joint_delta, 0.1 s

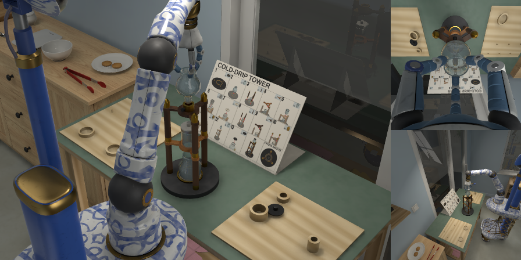R joints -14 24 21 66 -7 92 -28, 493 225 445, -1 1 -100, 50 87 0, 44, tips 0 -28 146, 25 16 146, -29 16 147. Torso joints 579. Base. Camera -554 -838 1256, 58 58 -57, 70 -72 -1

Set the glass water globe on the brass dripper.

R500499500502500501500485t499518493i474489488m531484484
